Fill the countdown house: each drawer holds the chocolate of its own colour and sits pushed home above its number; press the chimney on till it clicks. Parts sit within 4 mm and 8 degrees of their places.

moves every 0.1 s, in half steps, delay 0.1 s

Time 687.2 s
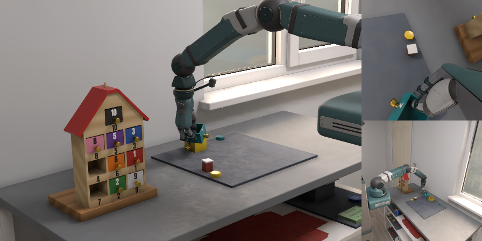C516 R508642707532580551454560435002t515537624i521553626m504555625e563541653

R525512492500582502500
R527512494500582502500
R527516494500582502500
R527522494500578502500
R522528496500566502500
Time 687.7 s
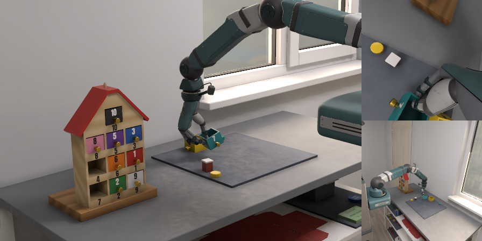C516 R516645704556581518422559480002t515537624i521553626m504555625e565539655

R518534498500552502500
R510532497500530502500
R504526498500512500500t500501500
R502514500500504500500i500499500
R500506500t500499500i500501500m500501500
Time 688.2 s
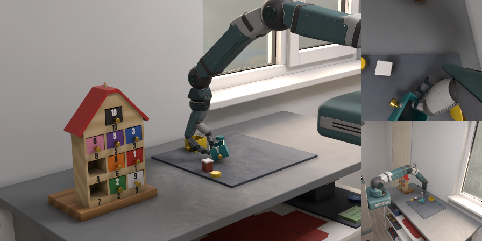C516 R520653702557582494419558512002t515537624i521553626m504555625e567542657

Rt500497500i500503500m500504500
Rt500495500i500506500m500506500
Rt500490500i500514500m500510500
Ri500511500m500508500
Rt500496500
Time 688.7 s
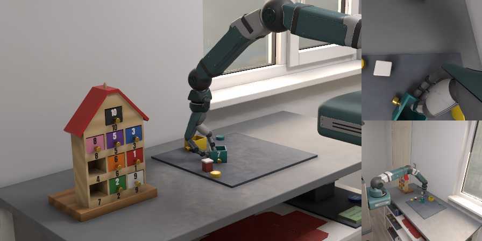C516 R520654702557582494419558512018t515529625i522562626m504563625e567542657

hold
R500496500t500497500i500505500m500505500
R502478502500502500500t500494500i500507500m500508500
R505458511504508504500
R511444535509528513500
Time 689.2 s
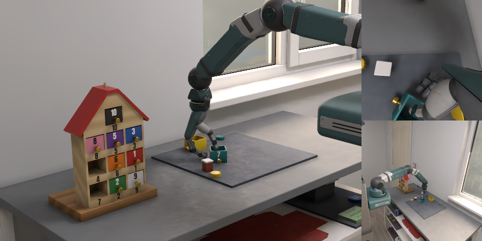C516 R520651703557582493419557514033t515523625i522571626m504571625e568538657

R521440558514548519500
R527456577517562528500
R530474585519568532500
R532488587517570536500
R534496588516570540500
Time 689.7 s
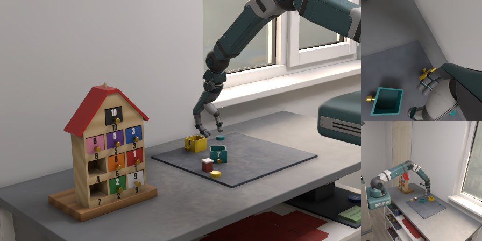C516 R525640720530594483428533561038t515521625i522573626m504574625e579526661

R536502588516568544500
R536506588516566546500
R536512588516564548500
R536518584515558550500
R533524575514550546500
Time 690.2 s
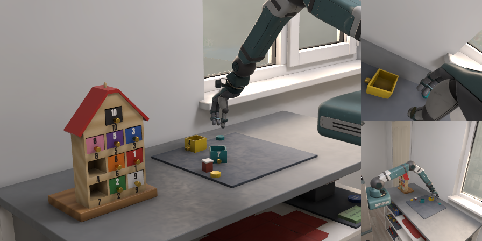C516 R532641744480598493472501596038t515521625i522573626m504574625e587529669

R526526561510538539500
R516526540508524525500
R510522519505512513500
R505514507
hold
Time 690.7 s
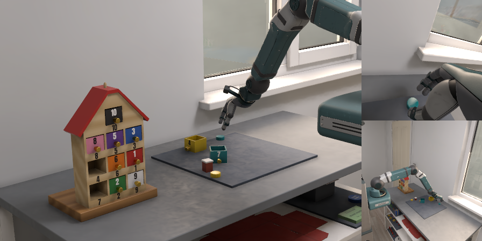C516 R535647756456590508498491600038t515521625i522573626m504574625e589537673

hold
hold
R489508513
R478516524502500502500
R478534520
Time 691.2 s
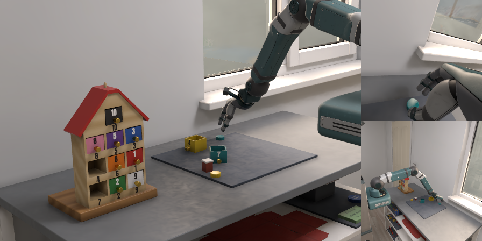C516 R533649759456589508498490599038t515521625i522573626m504574625e588541674

R487548513500500500500
R495542506
R500528502t500506500i500494500m500495500
R502512500502500500500
Rt500506500i500494500m500495500
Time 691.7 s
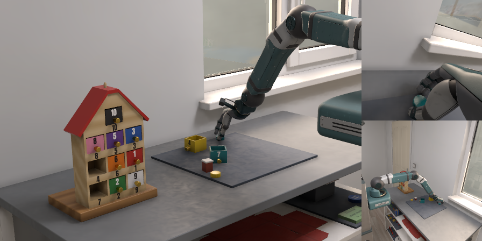C516 R531657760456589508498490599030t515525625i522569626m504570625e587550675

R500500500m500495500
Rt501504499i499497499m500499500
Rt501505499i499496499m500499500
R502498500t500506498i500496499m500499499
R500484496t500504499m501497499
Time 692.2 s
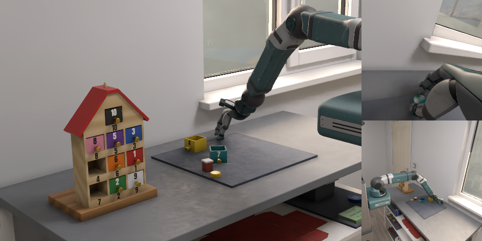C516 R531657760456589508498490599022t516529624i521563625m504569625e587550675

R499466488
R496448461500496500500t499502500
R495444429500494500500
R491452403500490500500m500497499
R487466388498488498500
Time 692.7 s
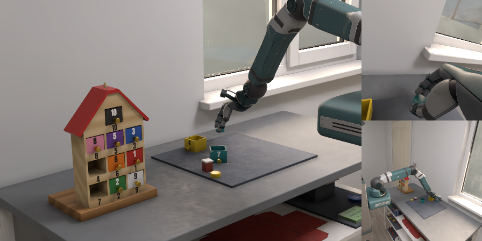C516 R531645747455589507494489599022t515529624i521562624m504568625e586532670

R487476382498488498500
R485484380498486500500
R485492378500486500500
R485500382500484500500
R485506400498486500500t500504499
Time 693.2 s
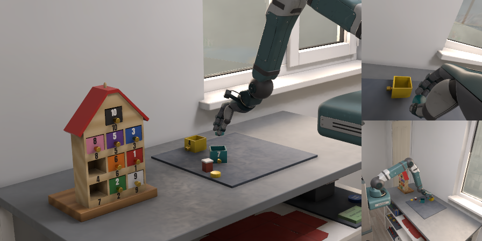C516 R528642715455589502481489598022t515529624i521562624m504568625e582519659

R487510420498490500500
R491514447498492500500
R495514471m500497499
hold
hold
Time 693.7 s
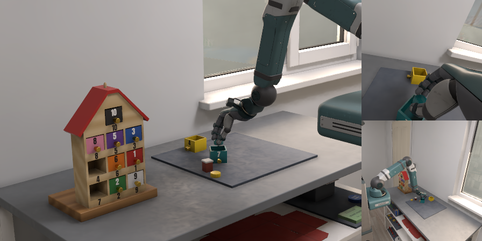C516 R527644703455589498476490596021t515529624i521562624m504568625e579518656

hold
R498510498
R498518496t500502499
R498514498t500501500m500499500
Rt500499500i500501500m500501500
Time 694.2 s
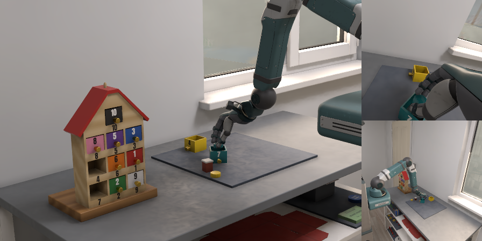C516 R526647702455589498475490596022t515528624i521562624m504568625e578520657

Rt500497500i500504500m500504500
Rt500495500i500506500m500505500
Rt500493500i500508501m500506500
Ri500507501m500502500
R500500500
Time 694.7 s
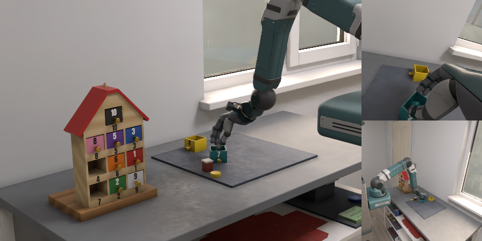C516 R526647702455589498475490596036t515522624i521571625m504575625e578520657

R502500500t500494500i500507500m500503500
R512498497t500488500i500512500m500510500
R520494496500502500500
R522494496500502500500
R516496498500502500500
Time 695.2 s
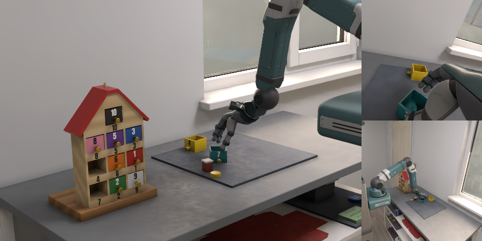C516 R530646702455589499477490597058t515510624i521583625m504584625e579519657

R508498499
hold
hold
R491498513
R483498527
